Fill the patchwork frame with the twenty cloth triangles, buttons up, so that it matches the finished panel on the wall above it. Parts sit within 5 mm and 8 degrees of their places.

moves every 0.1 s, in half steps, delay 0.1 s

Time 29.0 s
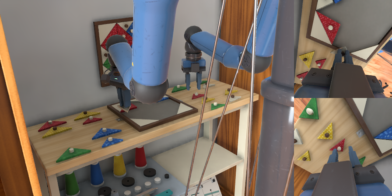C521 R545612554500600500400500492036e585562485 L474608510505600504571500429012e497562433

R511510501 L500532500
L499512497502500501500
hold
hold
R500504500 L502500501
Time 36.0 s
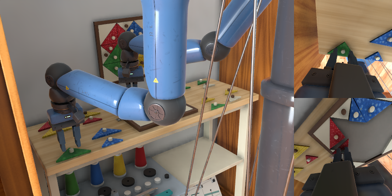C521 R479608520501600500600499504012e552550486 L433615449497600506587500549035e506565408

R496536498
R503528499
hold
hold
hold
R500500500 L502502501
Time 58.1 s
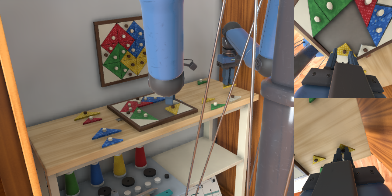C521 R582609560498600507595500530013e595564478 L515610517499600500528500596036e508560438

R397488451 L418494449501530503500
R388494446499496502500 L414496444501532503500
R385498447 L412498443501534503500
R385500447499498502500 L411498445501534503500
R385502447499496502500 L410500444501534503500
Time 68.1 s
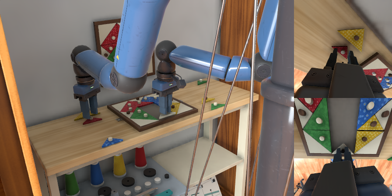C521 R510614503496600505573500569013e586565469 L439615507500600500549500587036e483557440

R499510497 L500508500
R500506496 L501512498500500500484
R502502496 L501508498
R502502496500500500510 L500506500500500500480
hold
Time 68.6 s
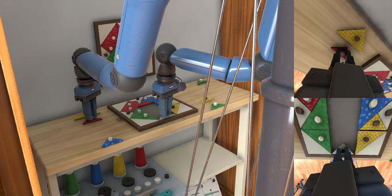C521 R510616503495600505573500569012e586565469 L439618507500600499549501587014e483556441

hold
hold
hold
hold
R499494502 L500498500
R499474502 L499476497
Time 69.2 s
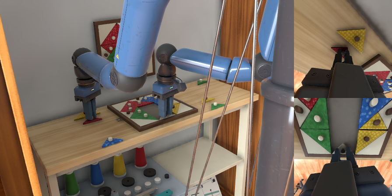C521 R510616502495600505573500569023e587565469 L439618507500600499549501587012e483556441

R503456504500500500514 L501454498503504499500
R509468516 L510456503501516498500
R519488533500502500500 L523470508500534500500
R529496556 L535478515500556500500
R537496575502502501500 L544482519500572500500
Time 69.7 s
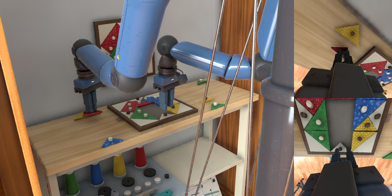C521 R512610506495600505573500568026e586565470 L441609508500600500560500580012e484557441

R543496585504504502500 L554488522500584500500
R547496589 L557494524500590500500
R549496595502504501500 L558496522500594500500
R549496595502504501500 L558496522500594500500
R547496594502504501500 L557498524498594499500
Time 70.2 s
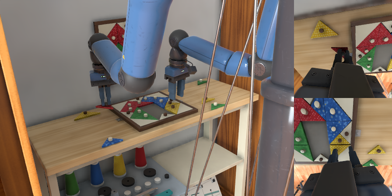C521 R523609527494600506574500567037e587564474 L454606513500600500597500522012e489558442

R547498594502504501500 L557500524498594499500
R546498595504504500500 L559500525500594500500
R547500594 L559500525500594500500
R547500594502502501500 L557500524500594500500
R547500594502504501500 L557502524500594500500
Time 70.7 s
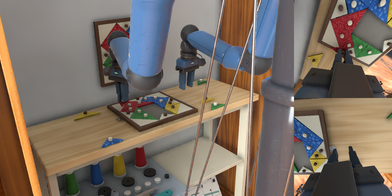C521 R537609555493599508577500564037e584562484 L472606520500600500572500431012e494557444

R547500594504504502500 L557502524501594498500
R547502594504504502500 L556502523501592498500
R547504594 L554504522500588500500
R546508591503504499500 L550506520500580500500
R545514586503504499500 L540506515500562500500
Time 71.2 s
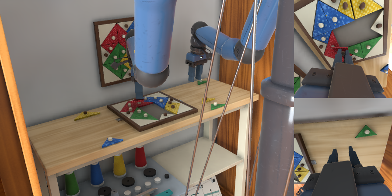C521 R549609578492599509579501562037e583557501 L486607526500600500501500400012e499556448

R539518576502504501500 L527506510500544500500
R529518559 L513522505501524498500
R519514540 L504536502
R509506521 L499528497500500500500
hold
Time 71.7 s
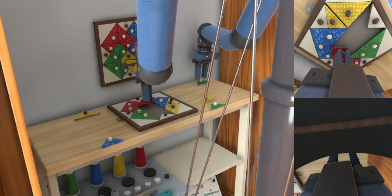C521 R560614599492599510580501560037e584549516 L494612529500600500458500409012e501555450

hold
hold
R501500498
hold
R500502500 L500500500
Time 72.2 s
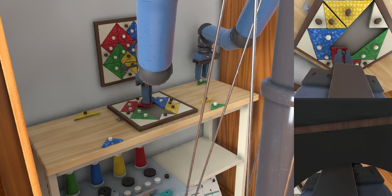C521 R560614600492599511580500560037e584548517 L494614529500600500459500409012e501555450

R500504500502502501500 L502502501
R500506500 L502506501
R501506498 L500510500
R500508500500500500490 L500512500
R500510500 L499508502
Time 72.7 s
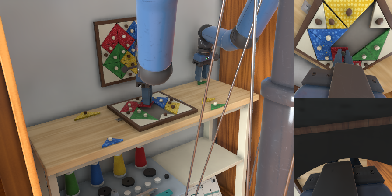C521 R561615600491599511581500559037e584549516 L494615529500600500459500409012e501555450

R500510500501500498484 L500504504
R500506500
R498504499500500500472 L500502500500500500510
R500500500
hold
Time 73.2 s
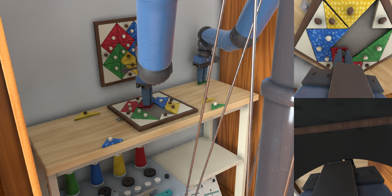C521 R560618600492599512581500559013e584548516 L494616530500600500459500409012e501555450

hold
hold
hold
R500486500 L500486500
R500460500 L500462500
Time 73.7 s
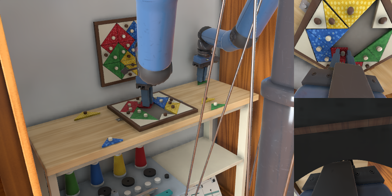C521 R561618600492599512581500559012e584548516 L494617530500600500459500409022e501555450

R491452491500504500500 L497458494500500500514
R479464475500514500500 L490478481
R463476455500526500500 L483494464
R444480436500538500500 L476496448
R430484419498548499500 L470496438
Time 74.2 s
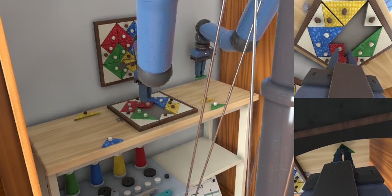C521 R558609597493599512585500553012e583552511 L492610527500600500458500409028e501557447

R422490408497554501500 L469496431
R420496404499556502500 L468496428
R420498404500558500500 L467496427
R419498406500558500500 L467498430
R418500403499558502500 L468500428
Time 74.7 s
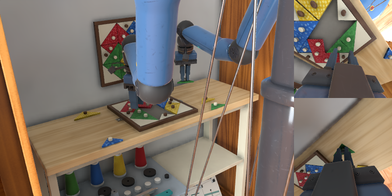C521 R537606573499599514600500507012e577558495 L484609509500600500459500409036e500563430

R418500403499558502500 L467500427
R418502403499558502500 L467500427
R418502403499558502500 L467502427
R418504403499558502500 L466502429
R421504407499556502500 L467504430
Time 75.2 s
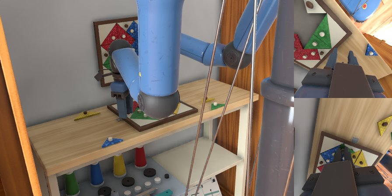C521 R512606544507599513586500449012e570558487 L474609488500600500459500409036e503565415

R426506414499552502500 L467506430499502502500
R439506428497544501500 L468512433
R454504446500534500500 L472518439
R471512466500522500500 L477522449
R487532486499510502500 L484518462
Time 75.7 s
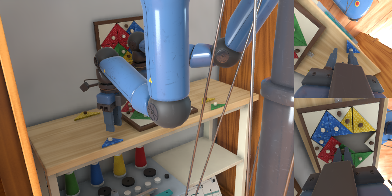C521 R494608523512599508556500417012e559555483 L465612469500600500458500409036e508565403

R498534499 L491512479
R502518501
L498500499
L500500500
R500498500
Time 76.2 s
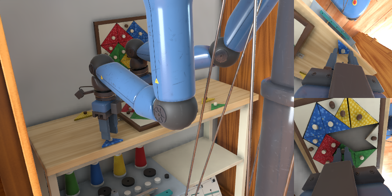C521 R492613521512599507552500415012e558555483 L462614464499600500458500409036e511565401

hold
hold
R499500502 L500502500501500498500
R499502502 L500506500
R499508502 L501508498
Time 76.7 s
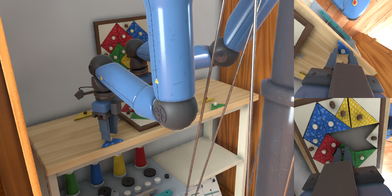C521 R492613521512599507553500415012e558555483 L462615464500600500458500409036e511565401

R498512499 L501508498500500500490
R497510501 L500508500
R494506503 L500508500500500500484
L500508500
R499502502500500500510 L500506500500500500472
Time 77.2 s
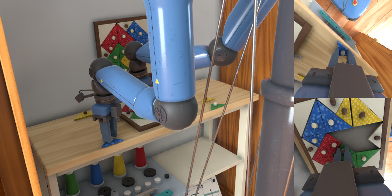C521 R491616522512599508553500415012e557554484 L462617464500600500458500409021e511565401

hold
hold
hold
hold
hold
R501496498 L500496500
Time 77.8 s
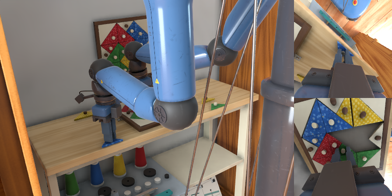C521 R491616522512599508553500415022e557554484 L462618464500600500458500409012e511565401

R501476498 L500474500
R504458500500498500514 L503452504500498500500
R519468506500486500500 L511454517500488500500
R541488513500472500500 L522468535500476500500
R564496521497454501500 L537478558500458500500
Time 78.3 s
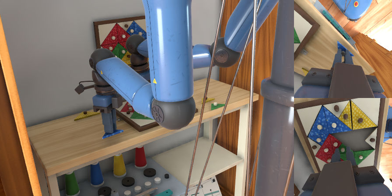C521 R494610523511599508559500419022e559555483 L464610466500600500464500407013e510565402

R583494527497440501500 L550482579500442500500
R597494530497432501500 L558488595500434500500
R603496533497426501500 L563494602501428498500
R605498532497422501500 L565498606501424498500
R607500533497422501500 L565498606501422498500
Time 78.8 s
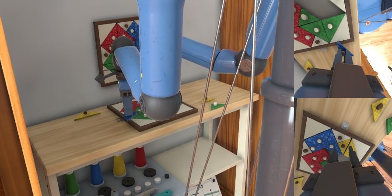C521 R519608530503599510595500468036e578562478 L479606490499600500521500402012e503565414

R607502533496422498500 L565500608501422498500
R605506532496422498500 L565504606501424498500
R597514530498428499500 L562506600500430500500
R586522526499436497500 L553506590500436500500
R565524519499450497500 L541506572503448499500
